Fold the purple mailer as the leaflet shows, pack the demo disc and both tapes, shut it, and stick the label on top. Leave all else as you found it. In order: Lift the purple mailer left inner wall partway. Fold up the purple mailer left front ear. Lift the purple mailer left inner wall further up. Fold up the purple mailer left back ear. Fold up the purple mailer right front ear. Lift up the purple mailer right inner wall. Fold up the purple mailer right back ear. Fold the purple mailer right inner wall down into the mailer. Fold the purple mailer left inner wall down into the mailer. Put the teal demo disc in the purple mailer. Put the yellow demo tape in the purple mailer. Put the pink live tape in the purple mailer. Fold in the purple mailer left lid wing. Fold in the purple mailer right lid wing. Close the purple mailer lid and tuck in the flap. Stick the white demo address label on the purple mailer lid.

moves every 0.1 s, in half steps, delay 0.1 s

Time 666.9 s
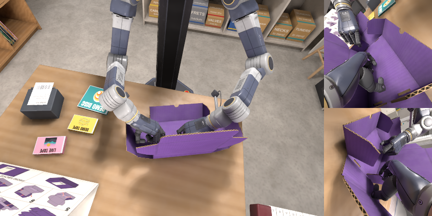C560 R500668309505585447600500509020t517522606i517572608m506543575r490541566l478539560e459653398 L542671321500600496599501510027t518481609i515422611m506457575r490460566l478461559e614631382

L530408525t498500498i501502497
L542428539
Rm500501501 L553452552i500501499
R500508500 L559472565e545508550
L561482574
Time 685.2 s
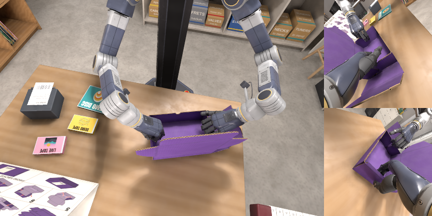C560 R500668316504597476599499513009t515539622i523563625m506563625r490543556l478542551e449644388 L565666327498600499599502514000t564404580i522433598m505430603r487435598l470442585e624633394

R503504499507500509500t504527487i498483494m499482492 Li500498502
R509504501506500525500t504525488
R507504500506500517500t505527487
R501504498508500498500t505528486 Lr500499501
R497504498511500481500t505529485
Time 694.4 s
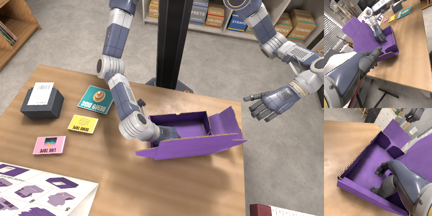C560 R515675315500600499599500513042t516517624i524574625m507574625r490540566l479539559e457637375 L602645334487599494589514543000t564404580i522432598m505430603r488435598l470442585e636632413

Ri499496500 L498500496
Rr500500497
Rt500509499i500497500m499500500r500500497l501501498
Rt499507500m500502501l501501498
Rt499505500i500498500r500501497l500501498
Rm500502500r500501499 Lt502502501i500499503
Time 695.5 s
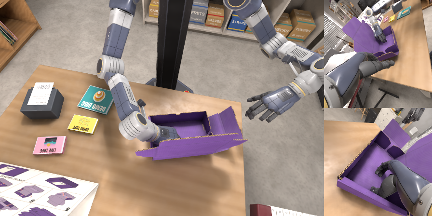C560 R515675315500600499599500513041t516518624i524575625m506573625r490541560l478540555e457637375 L601645334487599494589514543067t549483624i523399625m505404623r489455578l473455574e636631413

Lt470529499m501490502r501505489l506505489
Lt493511497r500501495l503501494
Lt495505498m500497500r500500498l502500496
Rt499506500 L496510495500504500500t496497501i500505501m500504500l501501497
Rt499507499i499497500m500499500l501501499 L490532489500508500500t497488503i500504501r500500499
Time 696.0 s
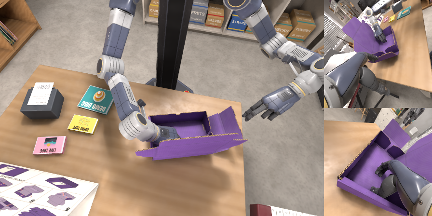C560 R515675315500600499599500513041t516518624i524575625m506573625r490541560l478540555e457637375 L601645334487599494590514542096t516512623i524396625m506395625r490460566l479461560e635632413

L483544485500510500500t499492501i500504500m500503500
Rr499501499 L477542484500512500500t499495500i500505500m500505500
Rt499507500l500500499 L459526483499512502500t499499499i500505500m500505500
L432504481500512504500i500504500m500505500r500500501e490498471
L416488480499512506500t500496500i500505500m500505500
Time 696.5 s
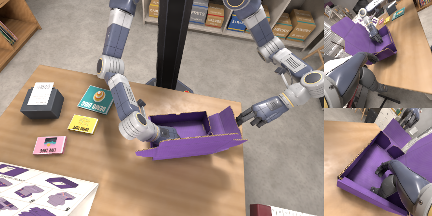C560 R515675315500600500599500513041t516517624i524574625m506572625r490542559l478541554e457637375 L592653330484599495593516532083t515502624i524404625m506403625r490460566l479461559e632633408

L411486482497512505500t500495500i500505500m500505500
L414494484493512508500t500497500i500502500m500502500
Rt499506500i500498500 L422506486489510510500t500487501i500506501m500506500r500500498l500500498
Rm500501500 L429516486486510512500t501478499i499511500m500511499r500500497
Rr500500501l501500501 L433522488485508514500t502466496i499517500m500517498r500500497l501500497e473526502
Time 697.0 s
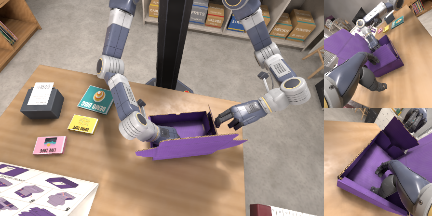C560 R515675315500600499599500513041t516518624i524575625m506572625r490542559l478541553e457636375 L569653325476596489595526520059t515487625i523415626m506413625r490460565l479461558e625637401

L441528490484506516500t502474494i499515498m500515497r500500497l501499497e473528510
Rt499507499 L450534491484504516500t499514501i501495500m500497501r500500502l500500502
Rt499508499i499497500m500499500r500500499l500500499 L460538493486502512500i502486501m500492502r500500502l500500503
Rr500500498 L472540497486500508500i502482501
Rl500500498 L482536499487498502500t500503500i501496500m500503500r500500501
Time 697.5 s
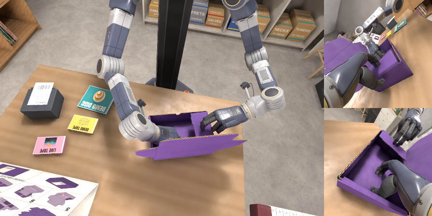C560 R515675315500600500599500513041t516518624i524575625m506572625r490542559l478541554e457637375 L557660323463590477591540512058t515488625i524414626m506417625r490460565l479461559e617645405

L491526499490498497500i501503500
L497518498494498490500t500495499i500499500m501500500
L501516498497498486500t500491499i499502500m500501500r500499499
Rt499507500 L503514499499498483500l500500499
Rl500500501 L504512500500498481500r500499498l500500498
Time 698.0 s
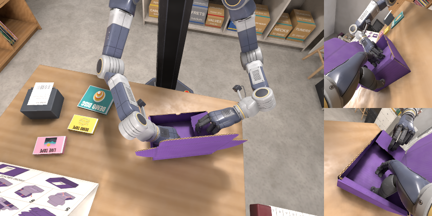C560 R515675315500600500599500513041t516518624i524575625m506572625r490542558l478541552e457637375 L556665323472592471594532512049t515481624i524415625m506419625r490459565l479461559e616646408

L503510499501500479500t501495500i500504500m500504500
Rt499506500m500501500r500500501 L501510498503500476500t501496500
Ri500497500 L499510497503500472500t500496500i500504500m500504500r500500499
Ri500498500l501500501 L497510498503500467500t500496500i500504500m500504500e516472465
L495510497503500464500i500504500e515468460
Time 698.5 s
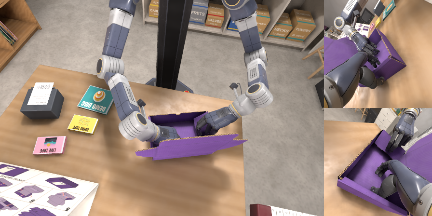C560 R515675315500600499599500513041t516518624i524575625m506573625r490542559l478541553e457637375 L558668323495596473599509512039t515475624i524420625m506423625r490459563l479461557e619642402

Rt499507499i499497500m500499500 L495508497503500464500t500496499i500504500m500503500
Rl500500499 L495506497503500472500t500495499m500504500
Rr500500499 L497504498501500482500i500503500
Rt499508500 L501502498t500494499i500503499m500503499
L503500499t500493498i500504499m500504499r500500499l500499499
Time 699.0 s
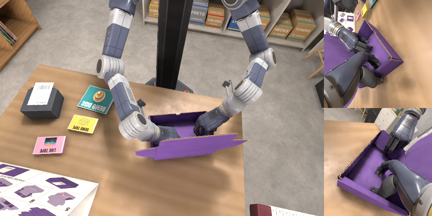C560 R515675315500600500599500513041t516518624i524575625m506572624r490542558l478541553e457637375 L558669323516595474598487512032t515472624i524424625m506427625r490459563l479461557e620636394

Lt501492498m500505499
L503500499t500493498i499504500m500505499
Rt499506499m500501500 L503500499t501492498i499504500m500505499r500500499l501500499
Rt499504500i500498500r500500501l501500501 L503500499t500491498i499505499m500506498r500499498l501500498
Rr500500502 L504498500t501491498i500506499m500507498
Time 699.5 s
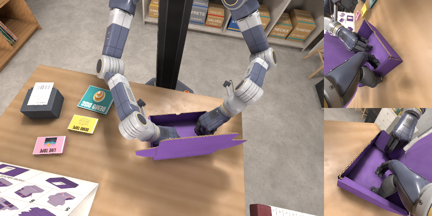C560 R515675315500600500599500513041t516518624i524575625m506572624r490542558l478541553e457636375 L559669323515595474598487512025t516468623i523427625m506429625r490459561l479460555e620637395

Rt499506500l501500502 L504498500499500502500t501490497i500506499m500508498r500499498
Rt499507499i499497500m500499500l500500501 L503500499t501490497i500507499m500509498l500499499
Rt499508499i499496500r500500499l500500499 Lt501489497i499507499m500509498
Rr500500498 L503498499500498507500t501488496i499508499m499510497
Rr500501497l500501498 L505496499500498516500t501486496m499510497
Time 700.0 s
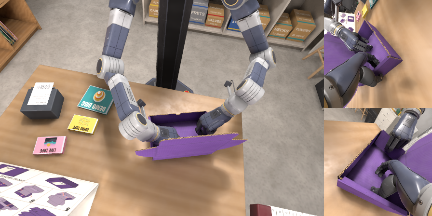C560 R515675315500600500599500513040t516518624i524575625m506572624r490542559l479540554e457636375 L559669323512596474599491512020t516465623i523429625m506431625r490458559l479459554e621637396

Rt499508500 L507496500497500521500t501485495i500508498m499511496
Rt499507500i499497500r500500499 L507494500496500523500t501484494i500509498m500512496
L505494499498500520500t501484494i499510498m500513496r500500499
Rm500501500r500500501 Lt501483494i499510498l500500499
Rt499505500r500500501l501499501 Lt501481493i499511498m500513495
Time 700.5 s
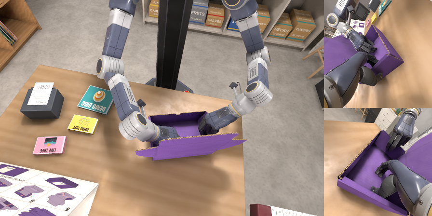C560 R515675315500600500599500513040t516518624i524575625m506572624r490542558l478541552e457636375 L560668323496596472599507512016t516463623i523432625m506433625r490458559l479459553e620642403

Ri500498500 Lt501480492i499511497m499514494
Rr500499501 Lt501479491i498512497m499515494r499500499
Rt499506499i499497500 L500496500t501478490i498513496m499516493
Rt499507499m500499500 Lt502477490m500516493r500499499l500500499
Rt499508499i499496500r500501499 Lt502475489i499513496m500517493
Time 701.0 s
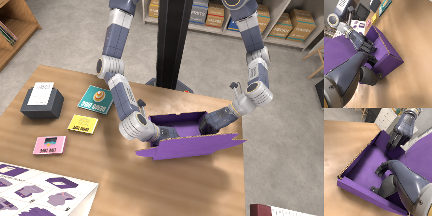C560 R515675315500600500599500513041t516518624i524575624m506572624r490541559l479540553e457636375 L560668323496596472599507512014t516462623i523433625m506434625r490458558l478459553e620642403

Rl500501499
Rr500501498 Lt502473488i498515496m498518492r500500499
Rt499508500 Lt501479491i498512497m498516493l500499499
Lt501481492i499510497m499515494r499499499
L500498500501500498500t502476489i499513496m500517492
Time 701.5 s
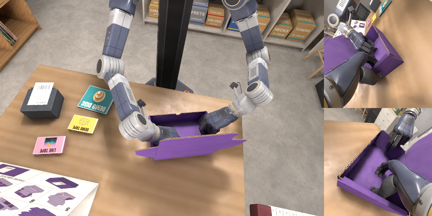C560 R515675315500600500599500513040t516518624i524575625m506572624r490543557l478541552e457636375 L560668323497596472599507512013t516462623i523433625m506434625r490457557l478458551e620642403

Rt499507499i499497500 L497500498504500489500t503473486i498515495m499518491
Rm500501500r500500501l500500501 L494502499508500479500t502476489i498512496m499516492r500500499
Rt499505500 L494504499508500479500t501481492i499509497m499513494
Rr500499502l500499501 L496504500505500487500t501477490i499510497m500514494
Rt499507500 L500504500502500504500t501480492i499508498m500512496
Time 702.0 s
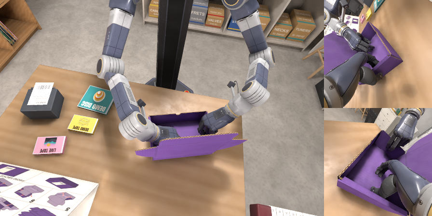C560 R515675315500600500599500513041t516518624i524575625m506572624r490542559l478541553e457636375 L560668323509597476599493512012t516462623i523435624m506436624r490457556l478458551e621637396

Rr499500500 L504504500499500521500e502514527
Rt499508499m500499500 L504502500500500519500t501478491m500513495
Ri500496500r500501498l501501499 L501502498503500507500t502476489i499511497m499515493
L495504497509500489500t501481492i499509497m499513494
L492506498513500478500t501482492
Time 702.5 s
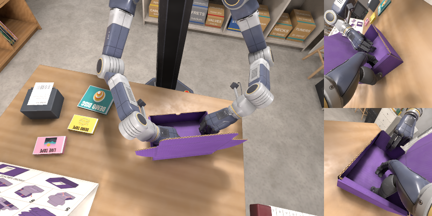C560 R515675315500600499599500513040t516518624i524575625m506572624r490543558l479541553e457636375 L560668323502598479599500512011t515461623i523435625m506436624r490457556l478458551e621638398

Rt499508500i499497500 L495506497512500488500t502478490i499510497m500514494
Rt499507500m500501500 L499504497508500507500t503474488i499510497m500514494
L503504499504500521500t503470485i499512496m500516493
Rr500499501 L504502500501500529500t503471485
Rl500499501 L503502499501500522500
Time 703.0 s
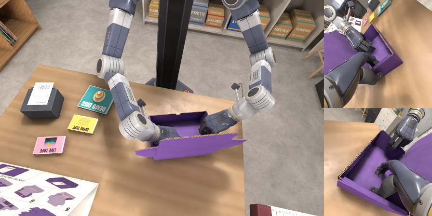C560 R515675315500600500599500513041t516518624i524575625m506572624r490542558l479541552e457636375 L560668323495599484599507512010t515462623i523437624m507437624r490456556l478458551e620638397

Rt500508499m500499500
hold
Rr499501499l500501499
hold
L496504500497498489500
Rt500507500m500501500 L493506500492498474500
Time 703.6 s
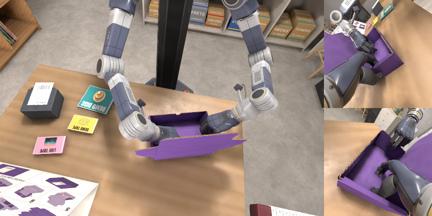C560 R515675315500600499599500513040t516518624i524575624m506571624r490543558l478541552e457636375 L560668323496598483599506512009t515461623i524437624m507437624r490456556l478458551e620638398

L493504500490500473500
Rr500500501l501499501 L493504500491500480500
L497504501495500501500e506504510
Rt500508499m500499500 L503502499497500521500i499509498
Rr500500499 L503502499500500519500
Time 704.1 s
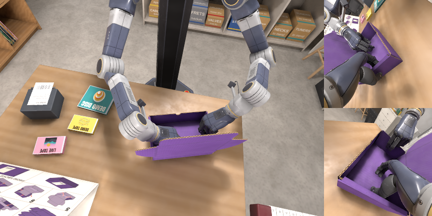C560 R515675315500600500599500513041t516518624i524575624m506572624r490542559l479540553e457636375 L560668323502597476599501512008t515461622i524438624m507438624r490457556l478458551e621639399

Rl500501499 L498502499503500507500
L494504499509500489500
L490504497512500477500
Rt500507500m500501500 L492504498510500487500
L497504498506500506500
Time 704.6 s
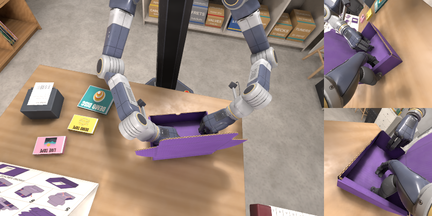C560 R515675315500600500599500513040t516518624i524575624m506571624r490542558l478541552e457636375 L560668323508598483599494512007t515461622i524438624m507439624r490457556l478458551e621635394

Rr500500501l500499501 L501502498504500521500
L503502499503500530500
Rt500508499 L501502498501500522500
Rm500499500r500500499
Rt500509499i500496500l501501499 Lt505471485
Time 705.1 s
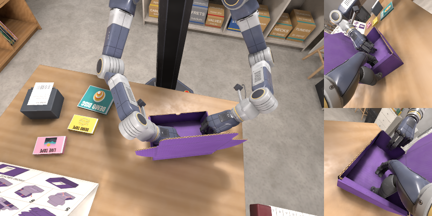C560 R515675315500600499599500513040t516518624i524575624m506572624r490542558l478541553e457636375 L560668323492598484599510511008t515461623i524439624m507439624r490456556l478458551e620639398

hold
Rt500508499 Lt504474487i499506497m498513493
L499502497506498506500t503480492i499503499m499510495
Rt499507500i499497500m500501500 L499502497509500508500t502484494i499501499m499507496
Rl500500501 L498500496509500508500t502487495i500499500m500506497
Rt499506500r500500501 L498502496510500506500t502488496i500498500m500505497
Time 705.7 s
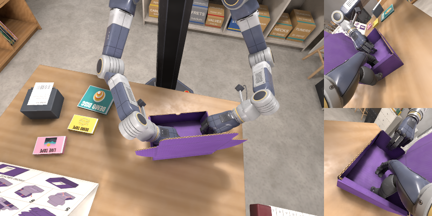C560 R515675315500600499599500513041t516518624i524575624m506572624r490542558l479541552e457637375 L560668323489599488599512511010t515463623i523438624m506439624r490456556l478458551e620638397

Rt499507500 L498506496511498502500t502489497m500504498
Rt500508499 L498512496509498496500t502490497i499501500
Rm500499500r500500499 L498516496509500493500m500503499
Rt500509499l500500499 L498522496510500492500i500501500m500502499
Ri500496500 L498526496512500491500t503491497
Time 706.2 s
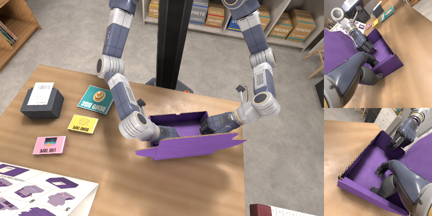C560 R515675315500600499599500513040t515518624i523575624m506572624r490542558l478541553e457636375 L559668323492599494599509512011t515464624i523438624m506439624r490457554l478458551e620636393

Rr500500499 L498530496512500491500t502490497m500501500
Rt500508499
Ri500497500 L500530496508498498500t501490497i500499500
Rt500507500m500501500
Rr500500501
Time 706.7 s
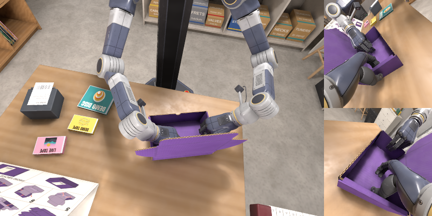C560 R515675315500600499599500513040t515518624i523575624m506572624r490542558l478541552e457636375 L559668323496600496599504512012t515465624i523437624m506439624r490457553l478458551e620634391

Rl501500501
Lt502491497
Rt500508499m500499500 Lt502488496i500501500m500502499r500500503
Rr500500499 L498526499498500492500t503477491i499507498m500507497r500500504l501501501
Rl500500499 L497520501488500481500t505468484i499512496m499512494e509500508
L495514501483500478500t504469484r500500503l501500500
L493508503481500482500t504469485i499510497m499512495
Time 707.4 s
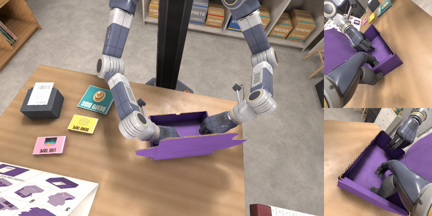C560 R515675315500600499599500513040t516518624i524575624m506571624r490542558l478541552e457637375 L560669323506599487599496512004t516461623i523441623m506442623r490457555l478459552e621634392

Rt500507500m500501500 L493502503484500495500t503471485
Rr500500501l501500501 L497500501488500512500
L500500500493500524500i498509496r500500499
L502500501496500526500
L498500499501500510500
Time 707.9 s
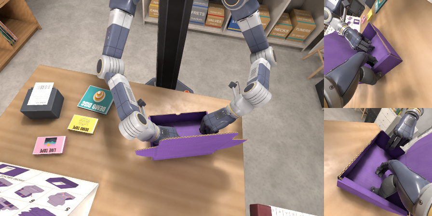C560 R515675315500600499599500513041t516518624i524575624m506572624r490542558l479541553e457637375 L560669323500597476599503512003t515459622i522441623m506441624r490457556l478458551e622639400

Rt499508499 L493502496505500491500t504472486i499510496m500513493
Rm500499500r500500499 L490504497511500478500
Rl500500499 L488504497513500475500
L492502498510500492500
L497502498505500515500
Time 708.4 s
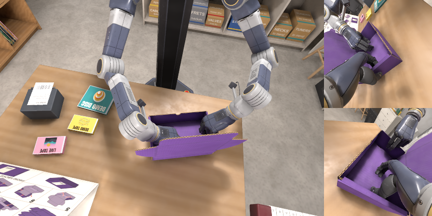C560 R515675315500600500599500513040t516517624i524575624m506571624r490542558l479541552e457637375 L560669323511598483599491512003t516460623i522442623m507442623r490457556l478458551e621634393

L501502498502500527500e501516526
Rt499507500m500501500 L503500499501500529500
Rr500500501l500500501 L501502498501498522500
L498502499501498510500
Lt505470484i499508497
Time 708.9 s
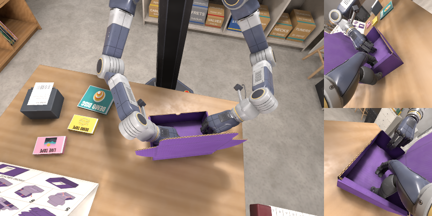C560 R515675315500600499599500513041t516518624i524575624m506572624r490542558l478541553e457636375 L560668323492598484599510512004t515461623i522442623m507442623r490456556l478458551e621638398

Rt500508499
Rm500499500r500500499 Lt504472486i499506497m498510494
Ri500496500l501500499 L498502499504500505500t503478490i500503499m499507496
L497500498508500507500t502482493i500501500m499506497
L497500498510500506500t502485494i501500500m500504497
L495500497510500506500t502487495i500499500m500503498
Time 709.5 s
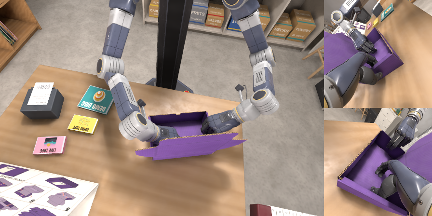C560 R515675315500600499599500513040t516517624i524575624m506571624r490542558l479541552e457636375 L560668323490599487599512511005t515462623i523441623m506442623r490456556l478458551e621637396

Rt499507500i499497500m500501500 L496506495510498503500t502488495i500499500
Rl500500501 L496510495509498496500t502488496i500499500m500502499
Rr500500501 L496516495510500492500t502489496
L498520496511500493500i500499500m500501499
Rt500508499m500499500 L498526496511500493500t503489497
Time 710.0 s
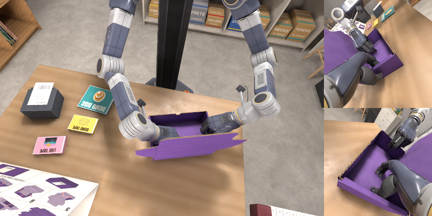C560 R515675315500600499599500513041t516518624i523575624m506572624r490542558l479541553e457636375 L560668323492599493599509512008t515464624i523440623m506442623r490457554l478458551e621635393

Rt500509499r499500499 L498530496512500491500t501489496m499500500
Rl500500499 Lt501489497i500499501
Rr500501499
Rr500501499
Rt500508500 Lm501500500
Rt500507500
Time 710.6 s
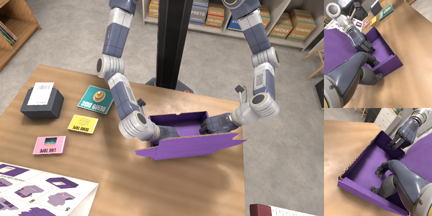C560 R515675315500600499599500513040t515518624i523575624m506571624r490543557l478541552e457636375 L559668323496600496599505512010t514464624i523438624m506441623r490457553l478458551e620634391

hold
Rt500506500i500497501m500501501r500499501l501500501 L499528497508498498500t502487496i500501499m500502500
Ri500498501 L499530497t503479492i499505498m499505498r500500503l500500501
Rt500505500m500501500r500499502 L498530496508500498500t504474488i499508497m499508496
Rt500504500m500502500r500500502l500499502 L498532496509500496500t504474488
Ri501499500r500500502l500499502 Lt504473488m500508497
Rt500503500i501500500r500499503l500499502 L498532496508498495500i499505498l501500500
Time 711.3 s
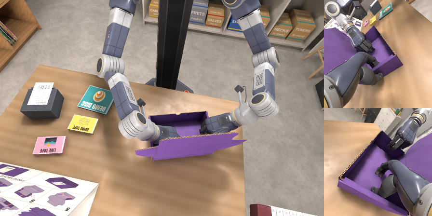C560 R515675315500600499599500513041t515518624i523574625m506573625r490542559l479540554e457636375 L559668323498600496599503512006t515463624i522442623m506442623r490457553l478458551e620633390

Rm500501500l501500502
Rt500504500i500499500 L498532496
Rt500507500i500498501m500499500
Rt500509499i500497500m500498499r500501498l500500498
Rt500510499m500497499r500500497
Rt500508499m500499500r500500497l500500498 L498532496508500498500
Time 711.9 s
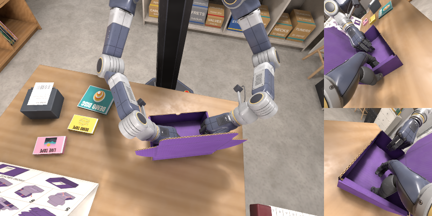C560 R515675315500600499599500513040t515518624i523574625m506572624r490541561l479540555e457637375 L559668323499600496599501512006t515463624i522442623m506443623r490457553l478458551e620633390

Rt500507500i500498500r500501498l500501498
Rt500505500m500502501l500501499 Lt503475490i500504499m499506497r499500502
Rt500504500i500499500r500501501l500500501 Lt502480493i500501500m500504499
Rr500500502 L499534497t502483494i500500501m500503499
Rt500503500m500501500r500499502l501499502 L499536497508500502500t502486496i500499501m500502500
Rr500499502 L499538497t502487496i500499501m500501500
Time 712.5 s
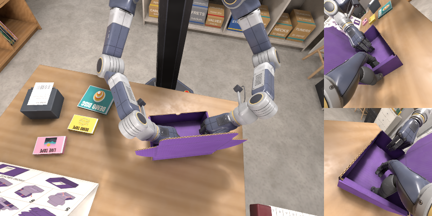C560 R515675315500600499599500513041t515518624i523575625m506573625r490542560l478540554e457636375 L559668323500600496599501512007t515464624i522442624m506443623r490457553l478458551e620633390

Rt500504500 L499540497t501488496i501498500
Rt500506500i500498501m500499500 L501542498509498501500t501488496m500499500
Rt500508500i500497501r500501499l500501499 Lt501489497
Ri500497500r500501498l500501498 Li500499500
Rt500507500r500501497 Lt501489497
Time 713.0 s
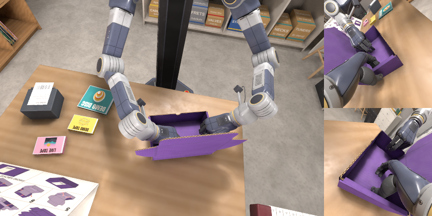C560 R515675315500600499599500513040t515518624i523574625m506572625r490541561l479540555e457636375 L559669323498600496599502512010t515466624i523439624m506442623r490457552l478458551e620633390

Rt500505500i501498500m500501500r500500499 Lt501489497
Rt500503500i501498500l500500501
Ri501499500r500499502l500499502 Lt501489497i500499500
Rt500502500m500501500r500499502
R500504493500500500500r500499503l500499502 L500504493500500500500
hold
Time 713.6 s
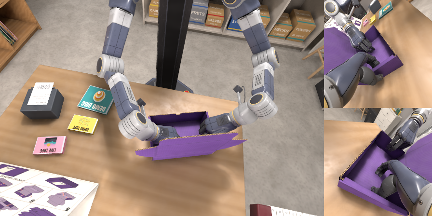C560 R515675315499600499599501513040t515519624i524575625m506574625r490541561l478540556e457636375 L559668323499600495599502511010t515465624i523438624m506441624r490457553l478458551e620633390

Rl501500502 Lt501491497l500500499
Lm500502500r500500502
Rr500500501 Lt500492498
R500506504 L501508503
R498514508503500499500m500501500 L501520505507500500500m500502499
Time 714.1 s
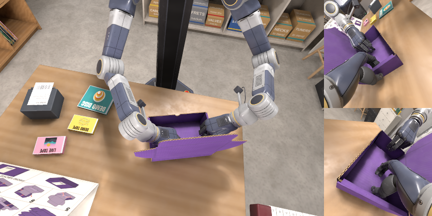C560 R515675314500600499599500513039t515520624i524573625m506574625r491540563l479540558e457637375 L559668322498600495599503512010t515464624i523438624m506440624r490457554l478458550e620633390

R495528513 L504538509512498500500
R495534513503498499500t501500500 L504544512513498498500t501491497m500501499
R497534510504498500500r499500501l500500501 L506546510
Ri501501501
hold
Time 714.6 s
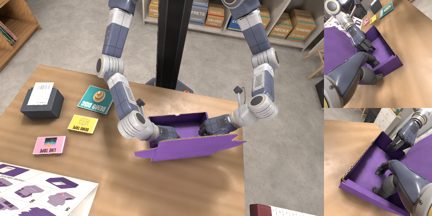C560 R514675315501600499599500513039t511520623i523574625m506575625r490540564l479540558e457637376 L559669322498600497599502512011t515465625i523438624m506441623r490457553l477458550e619633389

Rt504501501i500500501m500499501l500500499
Rm500499500r500500499 L506540510503500495500t502481493i499505499m500504498r500500504l501500502
L503532511492500486500t504469486i499510497m499510496
Rt504501501i501501500 L498522511485500482500t505465483i498512496m499513494l501500501
L498512508481500482500t505466483r500500502e510504515
Rt504500500m500501500 L496506507482500491500
